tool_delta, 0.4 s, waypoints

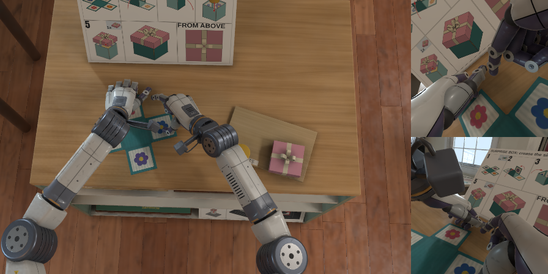R -117 1273 440, -59 80 12, -33 -37 87, 52, tips 16 2 122, 15 95 126, 6 44 74, -10 40 66, -21 39 60. L -204 1306 466, -1 100 8, -5 8 -100, 0, tips 65 -96 80, 23 -81 105, 4 -87 112, -14 -79 106, -31 -69 91. Base. Camera 2023, 1 96 28, 100 -1 0

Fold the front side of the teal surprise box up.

R494493520499500500514t496486498i500500500m500500500r500500499l500500500 L501502487499500500500t500500500i500500500m501505500r500499500 B500500500
